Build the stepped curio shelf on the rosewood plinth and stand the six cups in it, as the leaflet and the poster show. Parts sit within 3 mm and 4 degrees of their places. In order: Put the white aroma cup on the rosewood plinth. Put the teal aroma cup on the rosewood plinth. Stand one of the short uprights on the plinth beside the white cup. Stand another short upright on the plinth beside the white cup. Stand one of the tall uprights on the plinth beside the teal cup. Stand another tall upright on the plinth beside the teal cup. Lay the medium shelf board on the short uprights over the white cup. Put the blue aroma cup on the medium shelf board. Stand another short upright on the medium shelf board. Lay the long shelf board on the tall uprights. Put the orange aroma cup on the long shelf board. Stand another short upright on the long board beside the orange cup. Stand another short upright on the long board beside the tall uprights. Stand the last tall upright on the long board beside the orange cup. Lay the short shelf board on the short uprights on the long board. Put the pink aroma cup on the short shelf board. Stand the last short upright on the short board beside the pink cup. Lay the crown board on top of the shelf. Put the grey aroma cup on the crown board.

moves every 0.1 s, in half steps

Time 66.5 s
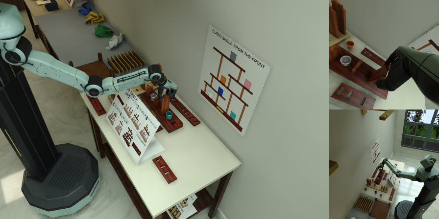C546 R515789554490599493584513553032t520521648i520591650m508554576r486551568e415749530

hold
R498502500
hold
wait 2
Rt500510499i501489499
Rt500499500i500499500
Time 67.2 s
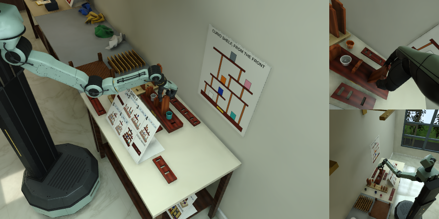C546 R515789554490599493584512553033t519520649i519591650m508554576r486551568e415749530

Ri500501500
hold
Rt501500500i500501500
Rt500499500
Rt500495500i500504500m500500501r500500501
Rt500492500i501509500m500499506r500498505
Rt500490500i500511500m500500507r500499506
Rm500500507r500499507
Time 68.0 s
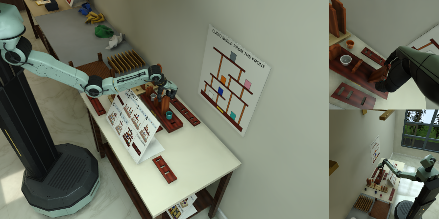C546 R515790553490599493584513553046t520512649i520602650m508553581r486549572e415749530

Ri500503500m500500507r500499506
Rm500499506r500499505
R500488500
R500466500
R500452502
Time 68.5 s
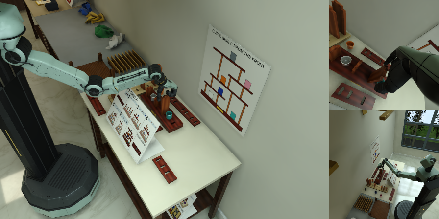C546 R515786553490599493584513553051t520508649i520605650m508552589r486549579e416748530

R499452504502502500500
R496460514502510498500
R489470529505520497500
R485480544507526497500
R482486552507530497500
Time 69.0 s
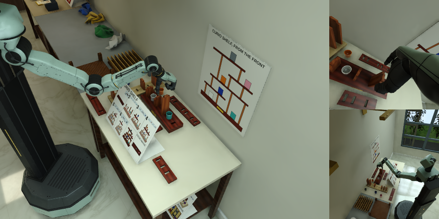C546 R513776560491600498590509542051t520508649i520605650m508552589r486549579e414750533

R480494554507534497500
R480498554507536495500
R481500556507534495500
R481502556507534495500
R481502556507534495500
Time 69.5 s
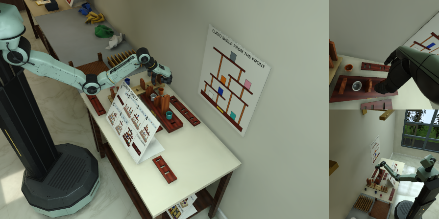C546 R508775575497600507599503510051t520508649i520605650m508552589r486549579e407757543

R479502555507534495500
R479500555507534495500
R479502555507534497500
R479502555507534495500
R479500555507534495500
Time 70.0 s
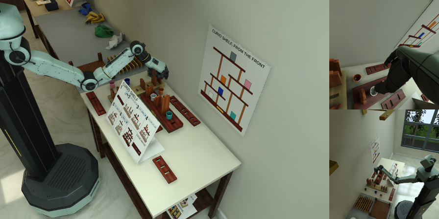C546 R503776591505599514597499477051t520508649i520605650m508552589r486549579e400760554

R479500555507534495500
R481500556507536495500
R479502557507536495500
R479502557507534495500
R479502555509534495500
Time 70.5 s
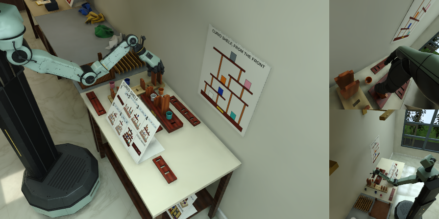C546 R498776607515597518584497446051t520508649i520605650m508552589r486549579e396757565

R479502555509534495500
R479504555507534497500
R479504557507534497500
R482508554507532495500
R482514548507530495500
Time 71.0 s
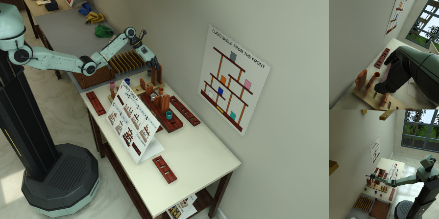C546 R492778622525595518562499421051t520508649i520605650m508552589r486549579e394749578

R486518536505522497500
R492522523502514498500
R496520512
R499508504502502500500
hold
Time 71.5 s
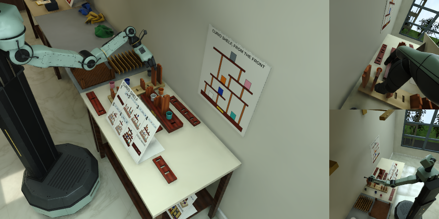C546 R491782628529594517551500414051t520508649i520605650m508552589r486549579e394744583

hold
hold
hold
R508522503t500504500i500497500
R513544506t500508500i500494500
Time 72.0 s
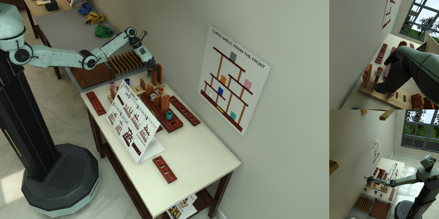C546 R492785629529594517551500414049t520510649i520603650m508552589r486549579e394744583

R513546506t500511500i500491500
R511536506t500511500i500489500
R508518503t500510500i500489500
Rt500509500i500489500
Rt500501500i500497500
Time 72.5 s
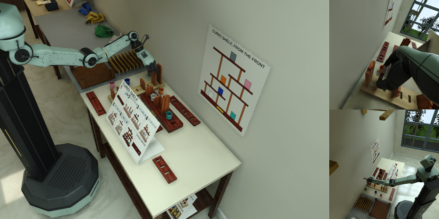C546 R494792630529594517551500414032t519521649i519592651m508552589r486549579e396741584

Rt500508498i501490498m500500497r500500498
Rt501517497i502483496m500500496r500500496
Rt502520496i503481496
Rt502522496i503480496m500500496r500500497
Rm500500496r500500497
Rm500500496r500500497
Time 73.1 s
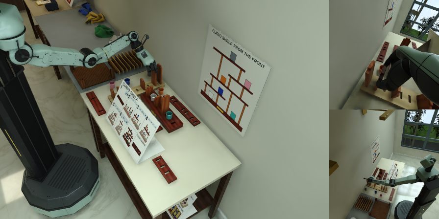C546 R494792630529594518551500414031t519521648i520590650m508552584r486549575e396741584

Rm500500496r500501497
R500496500m500500496r500501497
R500478500
R498456502500498500500m500501497r500501497
R493434507500496500500
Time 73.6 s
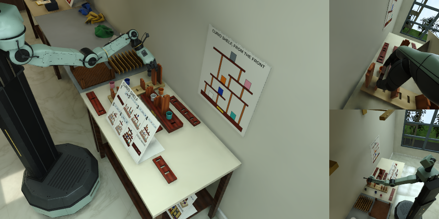C546 R494787630529594518552500414031t519521648i520590650m508553577r486550570e396741584

R486420514500492500500
R473416528500484500500m500501499r500501499
R461422541500478500500
R454430550500472500500
R451436553500470500500
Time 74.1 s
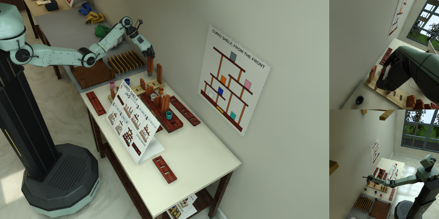C546 R485766639526594523566500425032t519521648i520590650m508554576r486551568e392742587

R449440557500468500500
R446442558500468500500
R446444560500466500500
R446444560500466500500
R446444560500468502500
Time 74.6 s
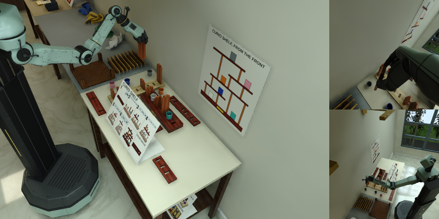C546 R470750656518594529586500449032t519521648i520590650m508554576r486551568e386741592

R446446560500468502500
R446446558500466500500
R446444558502466500500
R451450553502470500500
R458456546502474500500t503522496i502480496
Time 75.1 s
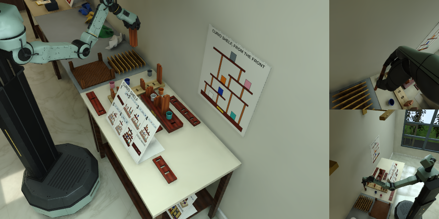C546 R457736671509594533597500475032t519521648i520590650m508554576r486551568e383735599

R470468534500480500500
R481478521500488500500
R490490511502494500500
hold
hold
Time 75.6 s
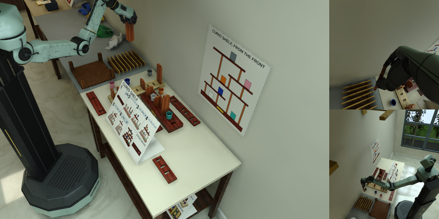C546 R450730678504594534599500488032t520521648i520590650m508554576r486551568e382732602

R500498498
hold
hold
hold
hold
B500500498
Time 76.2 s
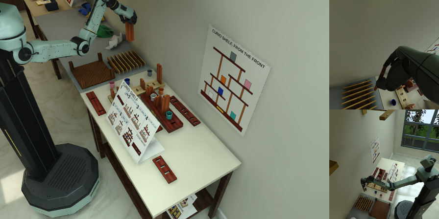C546 R450730678504594534599500488032t520521648i520590650m508554576r486551568e382732601

B500500492
B500500483
R500498498 B500500473
R502498496 B500500465
B500500458
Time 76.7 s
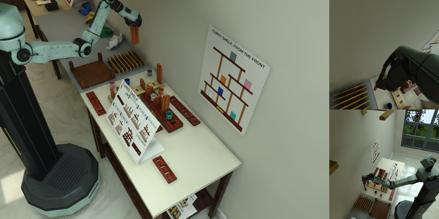C546 R462730667507594533598500480032t520521648i520590650m508554576r486551568e387732596

R500498496 B500500452
B500500446
B500500442
B500500438
R502498498 B500500436
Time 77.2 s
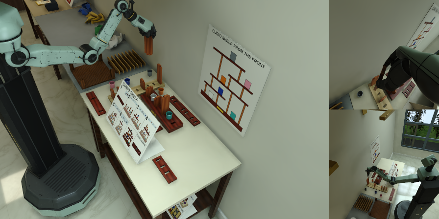C546 R487730633514594531592500460032t520521648i520590650m508554576r486551568e400732579

B500500436
B500500436
B500500438
B500500441
Rt501522496 B500500446
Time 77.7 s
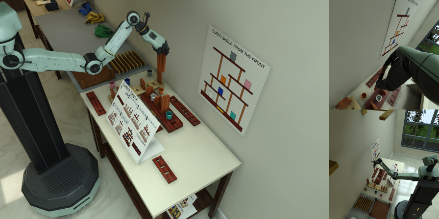C546 R507730588521594527579500439032t520521648i520590650m508554576r486551568e410732557

R498500501 B500500451
B500500457
B500500464
R499498503 B500500473
B500500482
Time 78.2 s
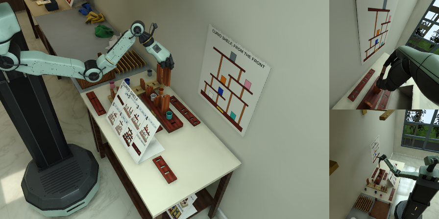C546 R514730557525594524569500428032t520521648i520590650m508554576r486551568e413732542

R498498504 B500500490
R498498504 B503500494
B511500490
R501500497 B522500480
R504502488501500502500 B534499469
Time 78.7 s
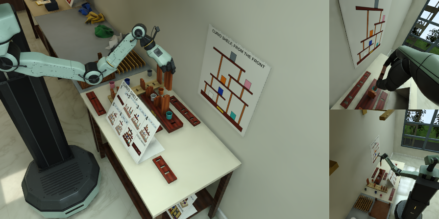C546 R517730545526594522565499424032t520521648i520590650m508554576r486551568e416732533

B543498460
B549498455
B554498452
R497496500 B555498450
B554497450
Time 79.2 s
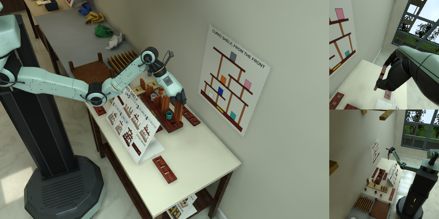C546 R530730483529594517551500414032t520521648i520590650m508554576r486551568e427732491

B549498454
B543498462
B534499469
R497496510 B523499479
B511500490
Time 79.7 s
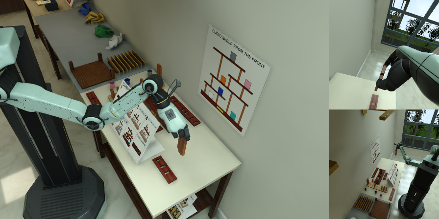C546 R532730434531594514539501408032t520521648i520590650m508554576r486551568e431732456

R498498512 B505500500
R500498510 B506500507
B513500512
B520500518
B526500524
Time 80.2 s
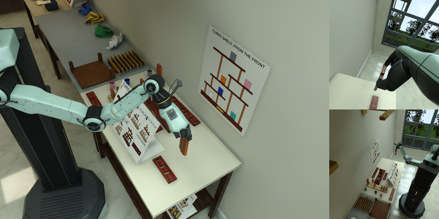C546 R534730436531594514541500409032t520521648i520590650m508554576r486551568e433732454

R500500497 B532501529
B538501535
B543501538
B548502542
R501500496 B552502547
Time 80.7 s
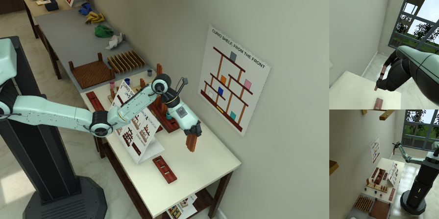C546 R544730442529594518553500415032t520521648i520590650m508554576r486551568e442732446

B555502548
B558502550
B561503554
B562503556
B563503555
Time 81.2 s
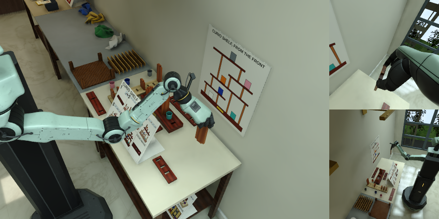C546 R557730454524594524569500428032t520521648i520590650m508554576r486551568e456732438

B564503555
B563503556
B562504555
B560503553
B558503549
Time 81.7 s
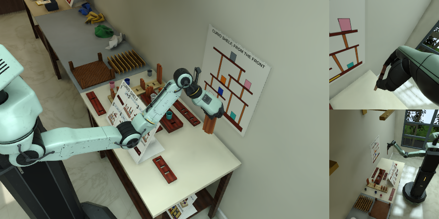C546 R568730469519594528583500444032t520521648i520590650m508554576r486551568e473732431

B555503547
B551503544
B547502539
B542502535
B537502532
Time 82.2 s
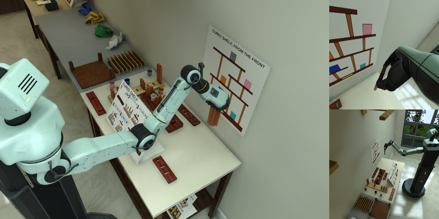C546 R575730480514594531590500457032t520521648i520590650m508554576r486551568e487732429

R498498500 B532501527
B526501520
R500498498 B519501516
R498498498 B512501511
B506501506
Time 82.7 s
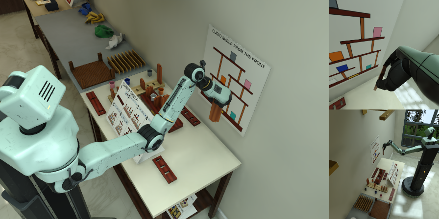C546 R578730487511594532594500466032t520521648i520590650m508554576r486551568e494732428

hold
hold
hold
hold
hold
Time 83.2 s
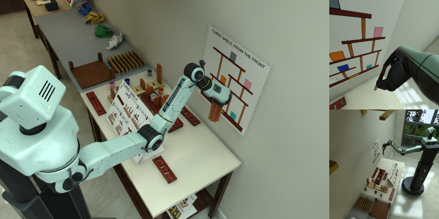C546 R577730488511594532594500466032t520521648i520590650m508554576r486551568e494732428

B500500500 E503499
E519493
E547483
E580471
E609460
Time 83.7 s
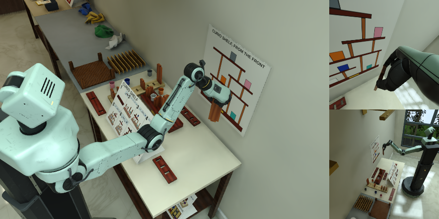C546 R577730488511594532594500466032t520521648i520590650m508554576r486551568e494732428

E630453
E637450
E631452
E611459
E581470
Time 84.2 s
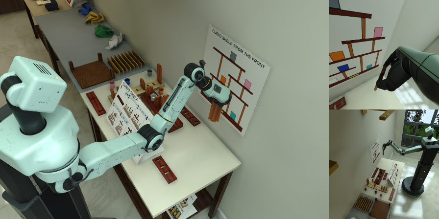C546 R577730488511594532594500466032t520521648i520590650m508554576r486551568e494732428

E547483
hold
hold
hold
hold
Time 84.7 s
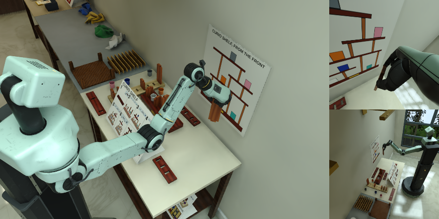C546 R577730488511594532594500466032t520521648i520590650m508554576r486551568e494732428

hold
hold
R486512512500492500500
R469528526500484500500
R454544539500476500500
R447552549500470500500
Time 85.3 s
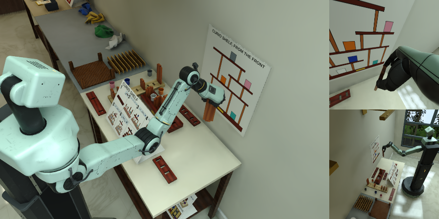C546 R570738495507594533598500480032t520521648i520590650m508554576r486551568e490737428

R440558554500468500500
R440558554500468500500
R440558554501468502500
R442558553503468500500
R442556553502466499500
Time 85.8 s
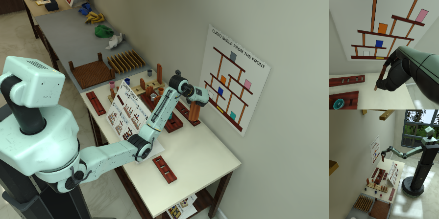C546 R555752508497594534600500508032t520521648i520590650m508554576r486551568e481748427

R440558554500466500500
R440558554501468502500
R440558554503468500500
R442560553503468500500
R445562551501470502500
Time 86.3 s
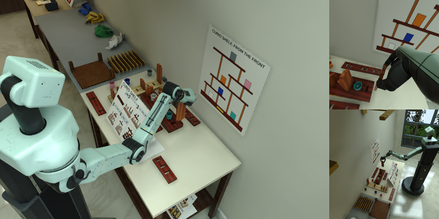C546 R536771525486594531591500541032t520521648i520590650m508554576r486551568e474754427

R453560545500474500500
R462556536502478499500
R474544523503486500500
R488530511503494500500
R497514502
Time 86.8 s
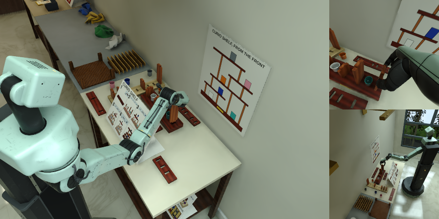C546 R528783532482594529584500554032t520521648i520590650m508554576r486551568e471756427

R499504498
R500500500500500500500
hold
hold
hold
R500500497
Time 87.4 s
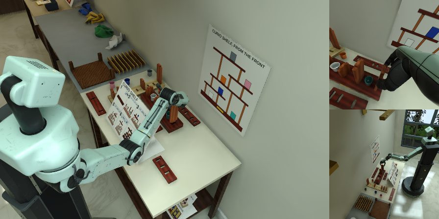C546 R528784532482594529584500554032t520521648i520590650m508554576r486551568e471756427

R502504496
R503508498501500502500
R503510498
R502512496
R500512497
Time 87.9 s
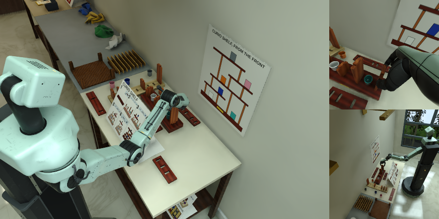C546 R529786532481594529584500554032t520521648i520590650m508554576r486551568e471757426

R500510500
R500508500
R499510498
R499510498
hold
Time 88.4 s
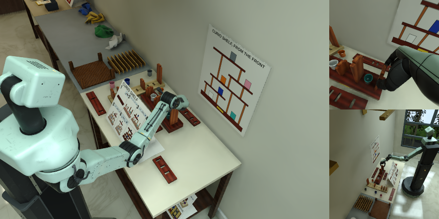C546 R529789532481594529584500554032t520521648i520590650m508554576r486551568e471758425

R500500500
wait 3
Rt500512499i501489499
Rt500501500i500499500
Rt500499500i500501500
R500502500
Rt500499500
Ri500501500
Rt500496500i500504500
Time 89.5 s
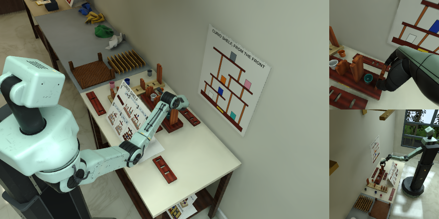C546 R529789532481594529584500554036t519518649i519592650m508554576r486551568e471758425

Rt500492500i500509500m500499506r500498505
Rt500490500i500511500m500498509r500497508
Rm500498509r500497508
Ri500504500m500500507r500499506
Rm500500505r500500504
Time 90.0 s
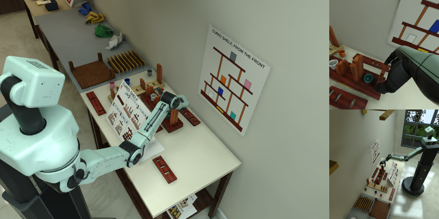C546 R529789532481594529584500554051t519508649i519604650m508552587r486548578e471758425

hold
Rm500500502
R500490500r500500501
R500472500
R500462500
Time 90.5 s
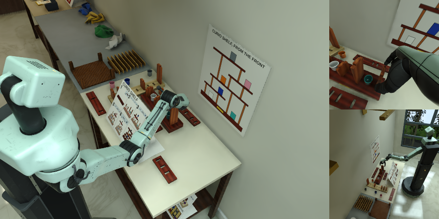C546 R529785532481594529584500554051t519508649i519604650m508552589r486548580e471757426

R499466498
R499478498
R500488500
hold
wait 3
Rt500498501i501503501m500500504
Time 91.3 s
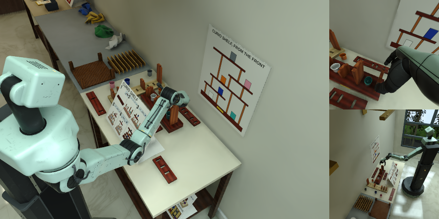C546 R529781532481594529584500554051t519508649i519604650m508552590r486548580e472756427

Rt500492501i504510501m499505524
Rt500486500i507516500m498530549
Rt500483498i507515498m499558551
Ri507510498m501559532
Ri505505499m503544510
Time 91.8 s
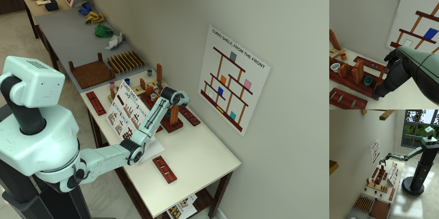C546 R529781532481594529584500554105t519489648i528623649m507604648r486548580e472756427

Rm502522502
Rm501510500
hold
hold
R499488498502496499500t500508501i500494501m500497500
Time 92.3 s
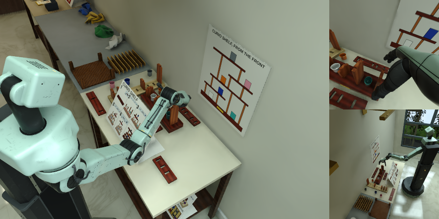C546 R529781532481594529584500554115t519488647i531625649m508626650r486548580e472756427

R498476497504492495500t500511501i500491501m500493500
R498478494508484490500t500513501i500489500m500490500
R494486492512476486500t500511500i500490500m500489500
R493494490514474485500t500505500i500490500m500490500
R496500491516472484500t500504500i500495500m500495500
